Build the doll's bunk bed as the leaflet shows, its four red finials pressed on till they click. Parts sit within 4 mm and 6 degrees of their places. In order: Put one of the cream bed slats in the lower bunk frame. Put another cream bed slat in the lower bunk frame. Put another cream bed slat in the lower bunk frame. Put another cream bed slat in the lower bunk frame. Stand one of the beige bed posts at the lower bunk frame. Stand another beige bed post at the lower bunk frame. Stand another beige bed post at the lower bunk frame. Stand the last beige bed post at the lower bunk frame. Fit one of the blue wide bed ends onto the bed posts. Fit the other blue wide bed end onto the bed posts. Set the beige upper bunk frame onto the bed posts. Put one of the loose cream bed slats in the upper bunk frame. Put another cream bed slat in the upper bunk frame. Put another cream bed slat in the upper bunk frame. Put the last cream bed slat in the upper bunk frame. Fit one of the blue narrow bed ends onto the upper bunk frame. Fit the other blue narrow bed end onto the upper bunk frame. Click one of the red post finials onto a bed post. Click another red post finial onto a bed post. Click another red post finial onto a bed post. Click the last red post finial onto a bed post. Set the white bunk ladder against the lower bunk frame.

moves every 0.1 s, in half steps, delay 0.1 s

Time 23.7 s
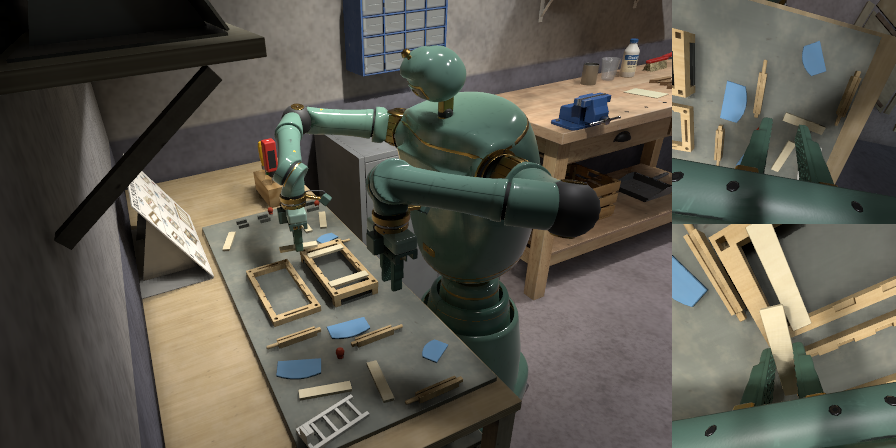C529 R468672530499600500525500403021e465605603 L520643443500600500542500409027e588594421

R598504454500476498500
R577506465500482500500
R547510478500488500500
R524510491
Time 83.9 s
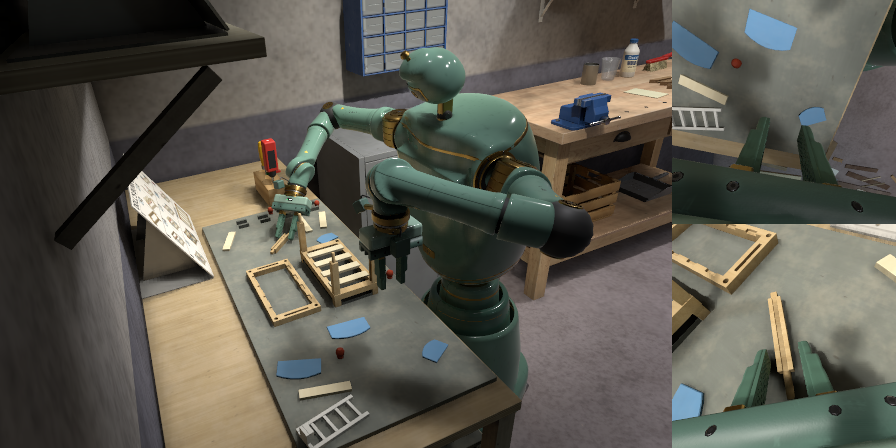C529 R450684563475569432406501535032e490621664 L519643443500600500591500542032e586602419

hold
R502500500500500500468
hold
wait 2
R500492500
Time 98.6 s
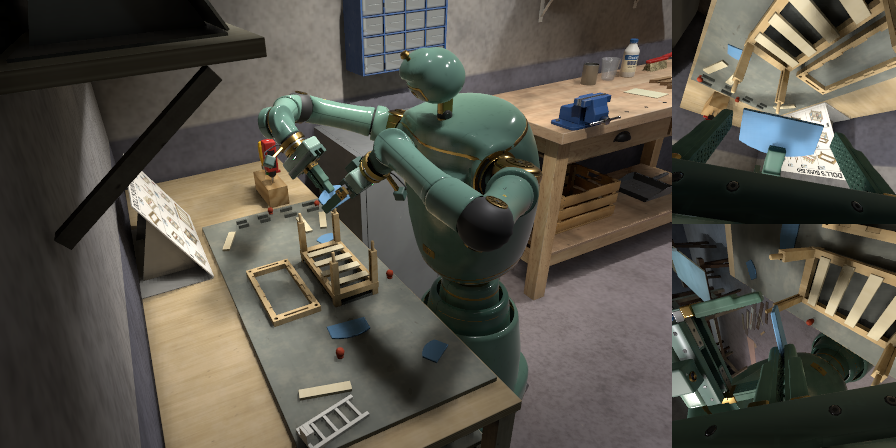C529 R490626518555573460442568544004e467597612 L495629513443571541443501418108e559602427

R481530541541526528500 L537504419515458461500
R482540543547532532500 L534522401516442449500
R482542545545534536500 L534530393516434443500
R482540545541534538500e526444487 L534530391512430446500
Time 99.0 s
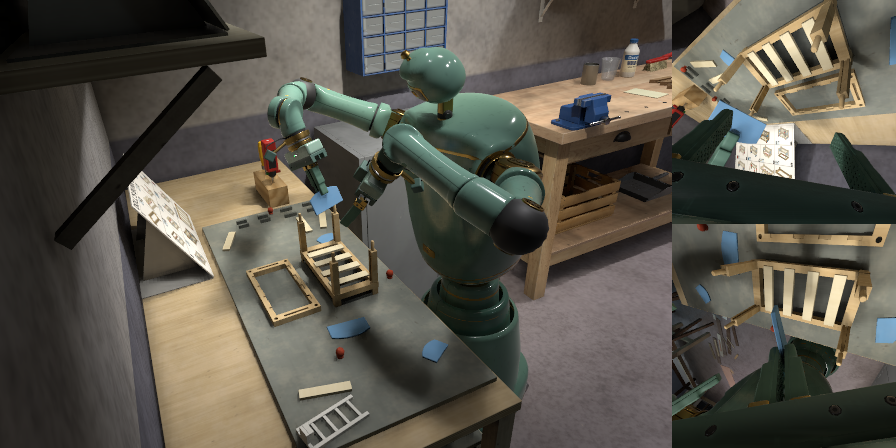C529 R485632527533591475442540571004e470587613 L503629496453582533472521406108e571602422

R482538543537534539500e525448481 L536530387508426448500
R485534535527526531500e519464479 L536530387504422450500
R493526520515516519500 L536530389498420454500
R496516510508508510500 L536528389492418456500
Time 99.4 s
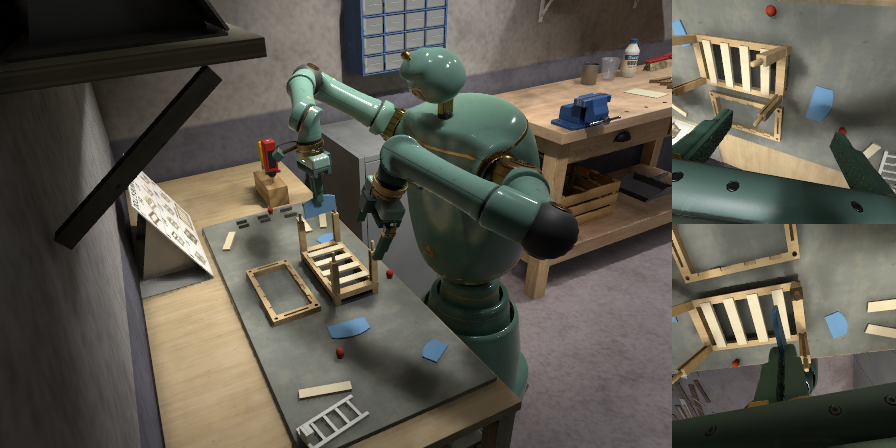C529 R481641536504600496456505589004e475577610 L511636471473594519534528410108e581602420

R500506504 L536526391489418460500
L530522405487428468500
L521516431489448478500
L515510459492470488500
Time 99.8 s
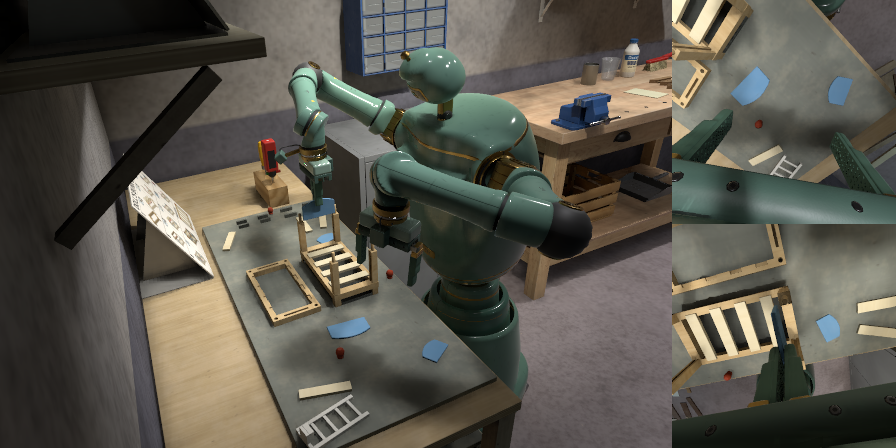C529 R481643537500600500459500591004e476576609 L518642448495600504583507445108e586602419

L507504484494488494500
hold
L500498500
hold
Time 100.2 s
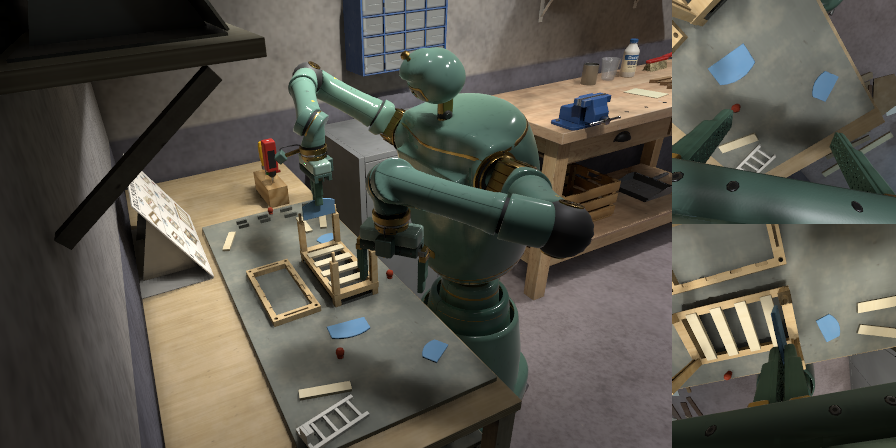C529 R481643537500600500459500591004e476576609 L520643443500600500590500457108e586602419

R498500504500500498500
R496502508502500496500
R494504512504500494500
R495504514504500494500
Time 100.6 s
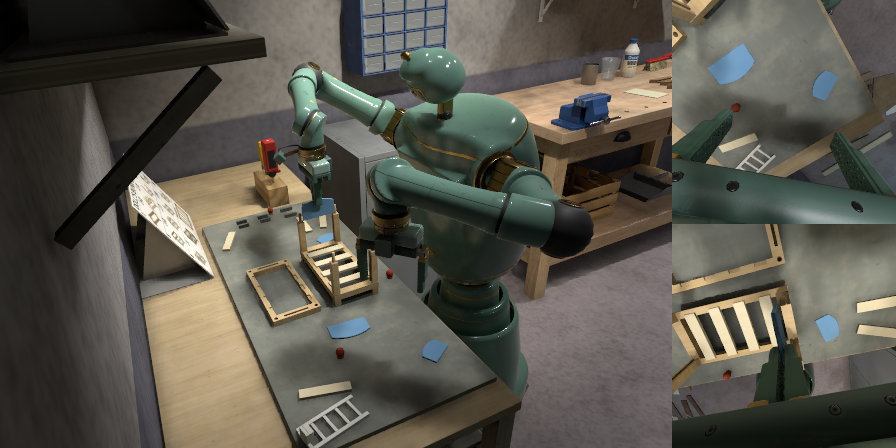C529 R480643538501600500459500591004e475577610 L520643443500600500590500457108e586602419

R496502510502502496500
hold
hold
hold
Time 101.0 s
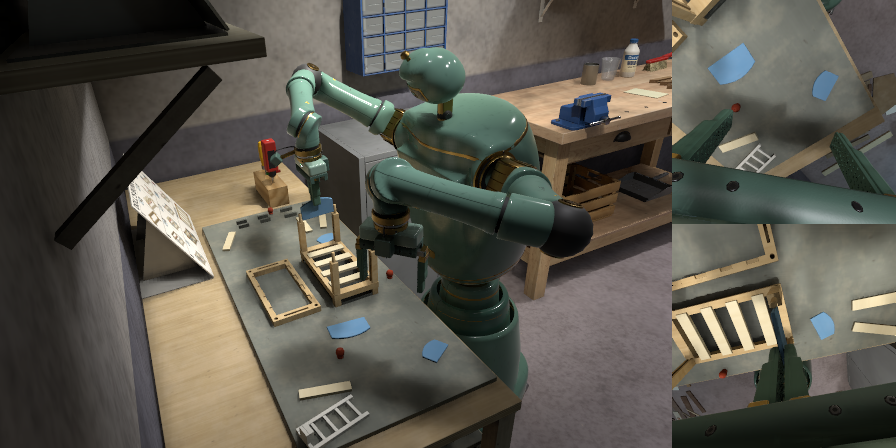C529 R479644540505600502459500591004e475578611 L520643443500600500590500457108e586602419

R500500502
R500500502500498498500
R500502500
R500506500
R500508500
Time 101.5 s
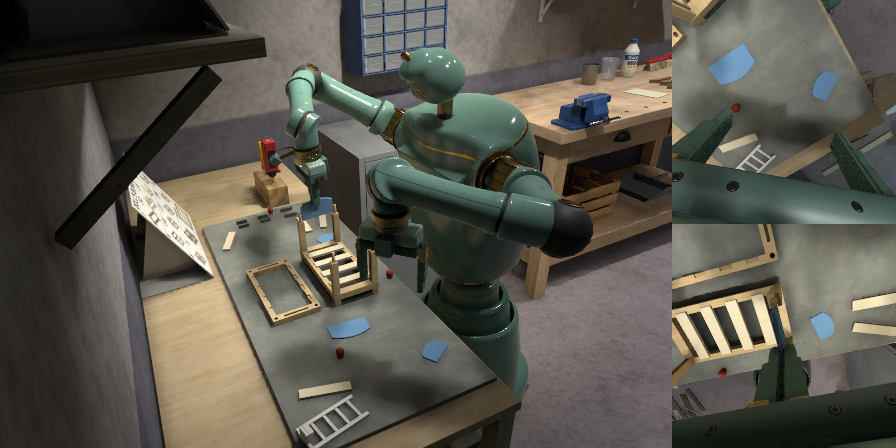C529 R479644540506600502459500591004e475578611 L520643443500600500590500457108e586602419

R500508500
R500508500
R500508500
R500506500
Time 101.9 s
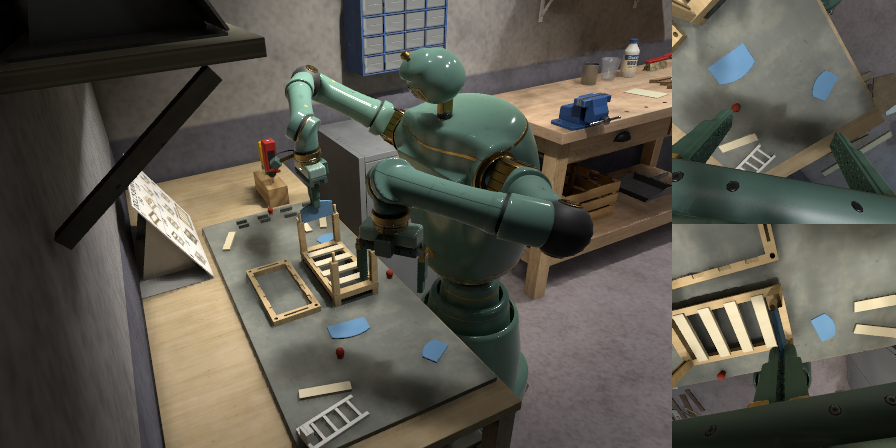C529 R479646540506600502459500591004e474579611 L520643443500600500590500457108e586602419

hold
hold
hold
R502492502
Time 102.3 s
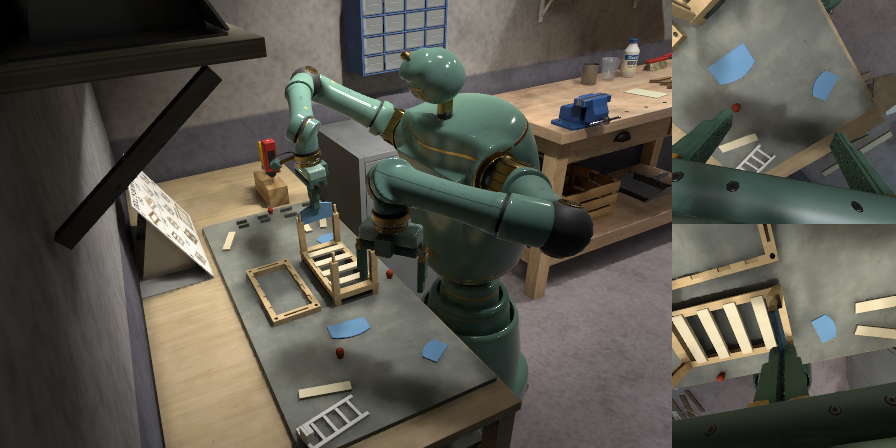C529 R479647540506600502459500591004e474580610 L520643443500600500590500457108e586602419

R502484502
R502482500
R500482500
R500482500
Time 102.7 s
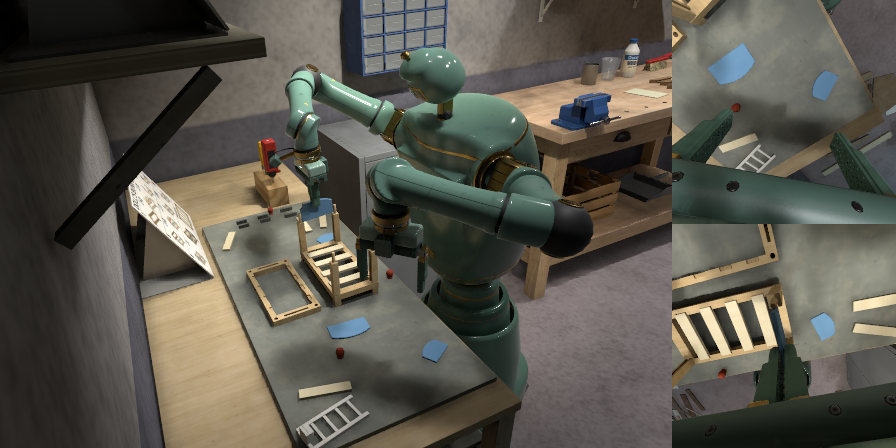C529 R479644540506600502459500591004e474579611 L520643443500600500590500457108e586602419

R500482500
hold
R502496500
hold
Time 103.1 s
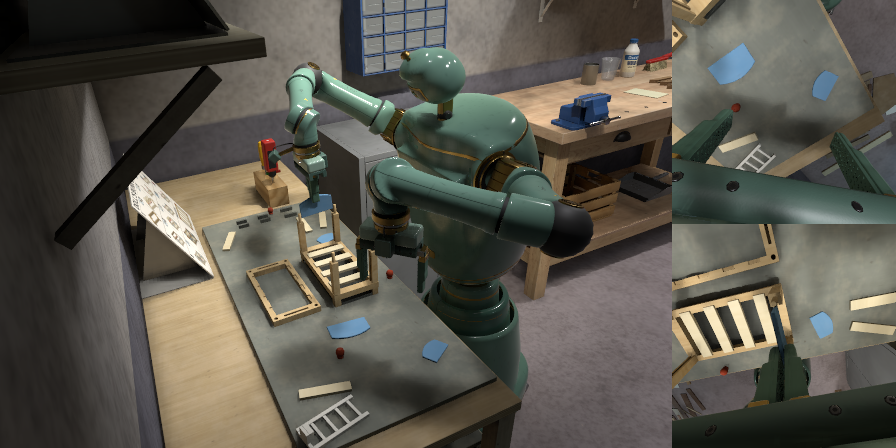C529 R479641540506600502459500591004e475577611 L520643443500600500590500457108e586602419

hold
R500500502500500504500
R502504502496500510500
R504508502493500514500
R504508502493500516500
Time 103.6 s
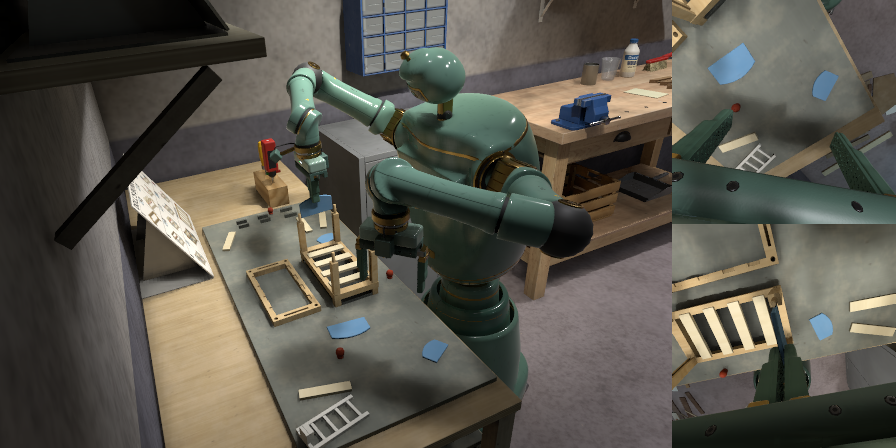C529 R479642540502600501459500591004e475577611 L520643443500600500590500457108e586602419

R502506502493500516500
R504506502493500516500
R504506502493502516500
R504506502493502516500
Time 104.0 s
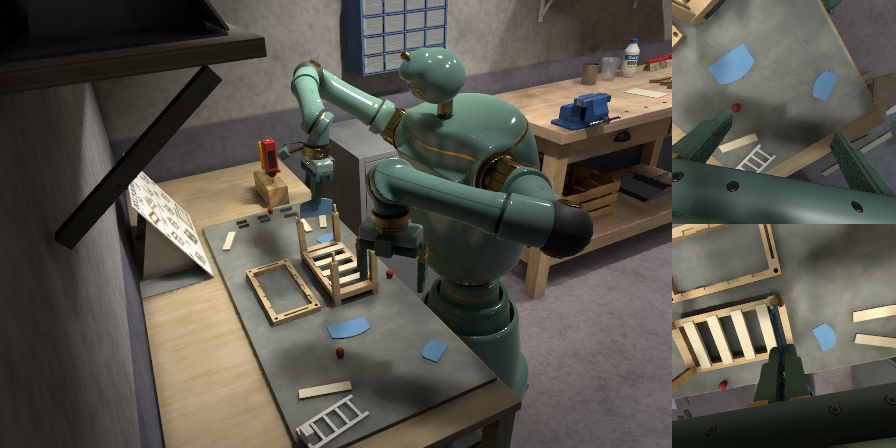C529 R479644540490599496459500591004e476576614 L520643443500600500590500457108e586602419

R504506502493500514500
R504506502495500514500
R504506502495500514500
hold
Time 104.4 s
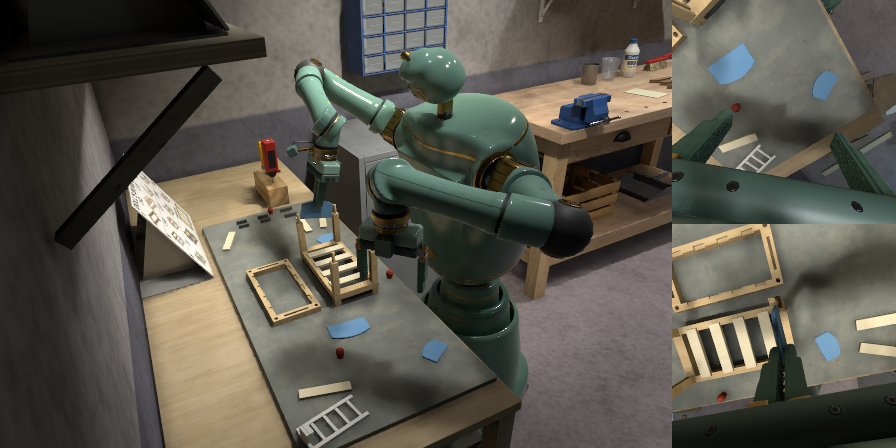C529 R480646540478597491459500591004e477575615 L520643443500600500590500457108e586602419

R502500500498500502500
R498504500
R498508500
R500508500
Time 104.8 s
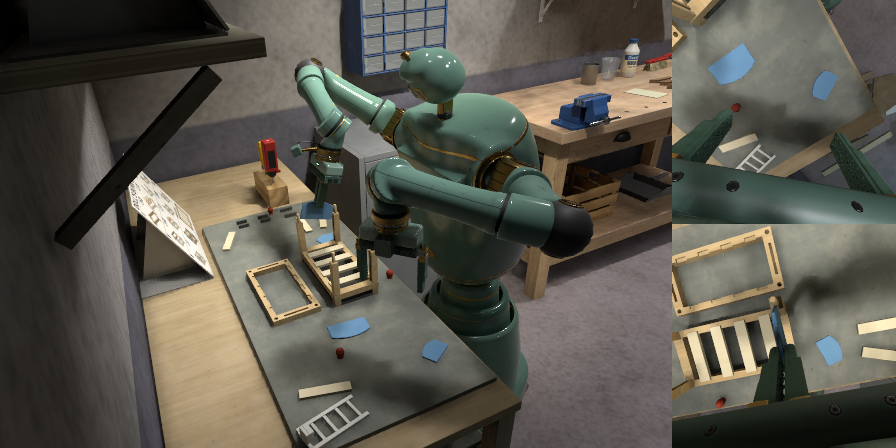C529 R480647541474596489459500591004e477575615 L520643443500600500590500457108e586602419

R500508500e502496496
R500508500
R502506500
hold
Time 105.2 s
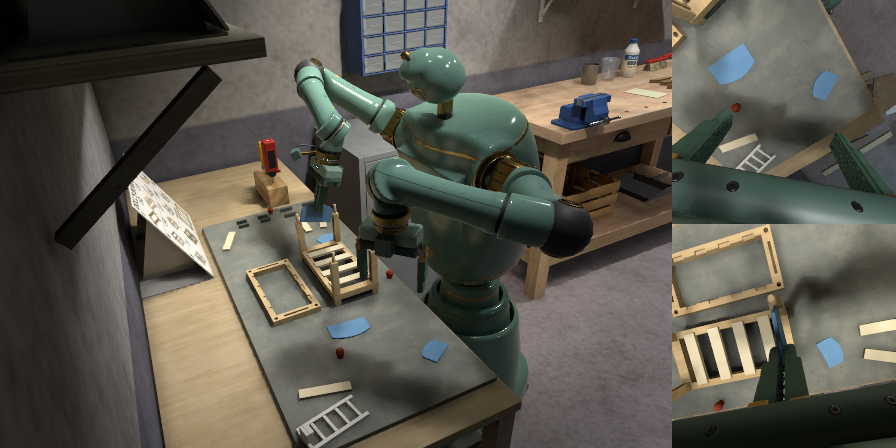C529 R480649540474596489459500591004e477575614 L520643443500600500590500457108e586602419

hold
hold
R500512502500500502500
R500524504500500506500
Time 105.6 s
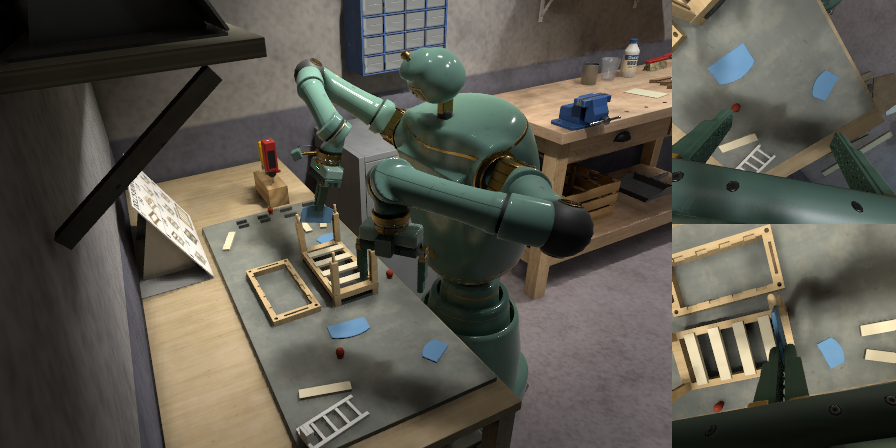C529 R480649540473596488459500591004e477575614 L520643443500600500590500457108e586602419

R502540504
R502552502
R502558502
R500560502
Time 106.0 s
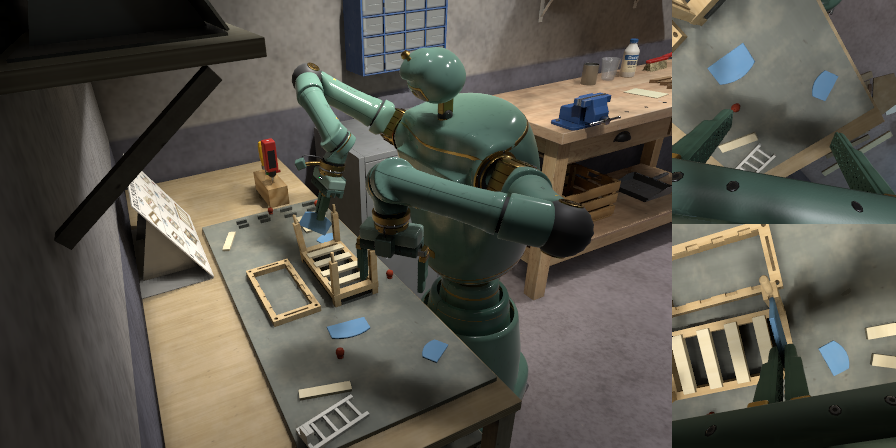C529 R480658541471595488459499591004e475578612 L520643443500600500590500457108e586602419

R500550502
R502540502
R502544502
R496542500
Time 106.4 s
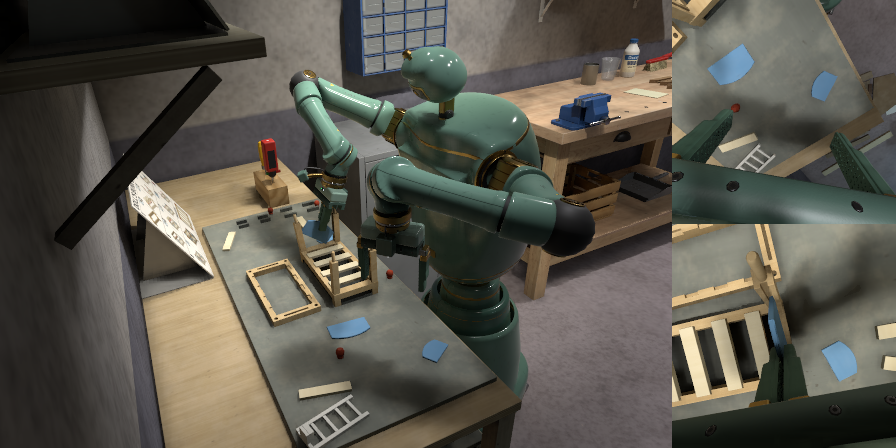C529 R480665541470595488459499591004e472582609 L520643443500600500590500457108e586601419

R498540502
R500536502
hold
hold
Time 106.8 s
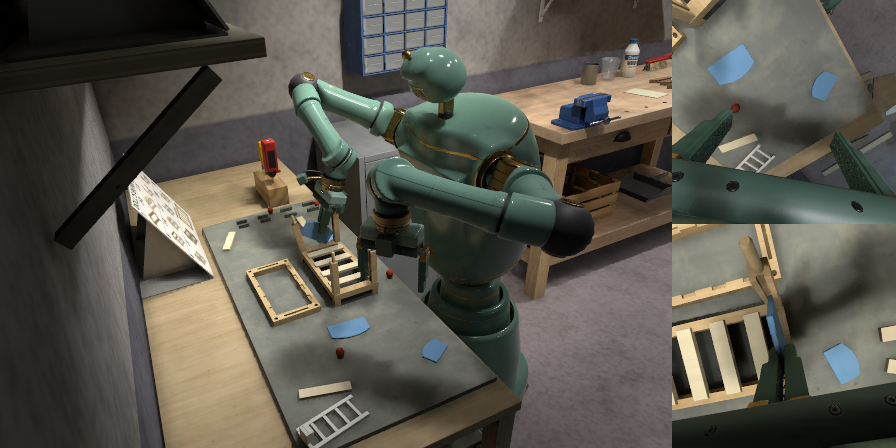C529 R480666541470595488459499591004e471584608 L520643443500600500590500457108e586602419

R500496502
R500460502e515474513
R500438500e521462519
R502438502
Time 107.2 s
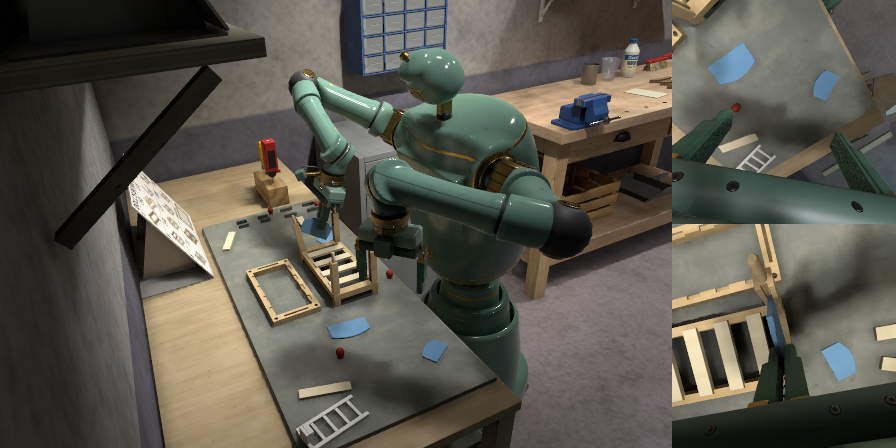C529 R480661541472595488459499591004e473582610 L519643443501600500590499457108e586602419

R500444500
R498446500
R498448500
R500450500
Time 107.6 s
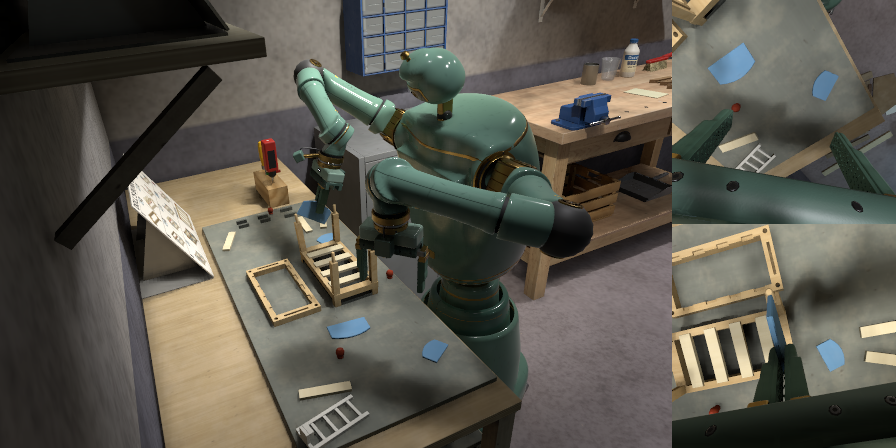C529 R480649541471595488459499591004e477576614 L520643443500600500590500457108e586602419

R502470500
hold
R500500500
hold
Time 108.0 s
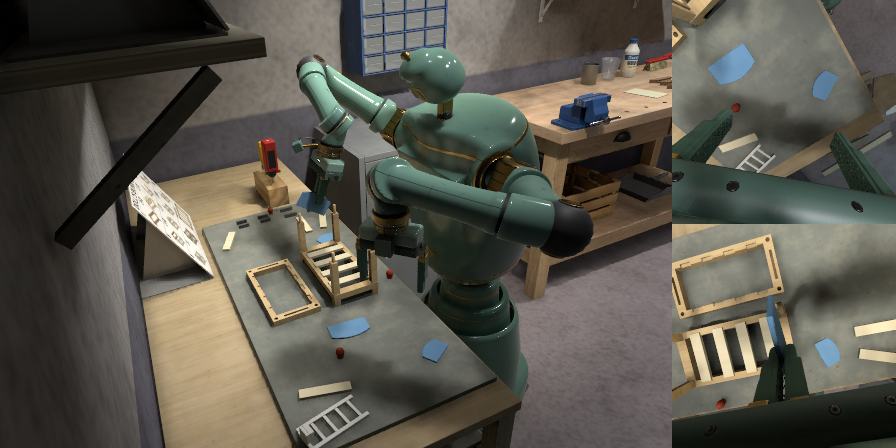C529 R480644541471595489459499591004e479573615 L520643443500600500590500457108e586602419

hold
hold
hold
R502482500504500494500
R502462500507500486500
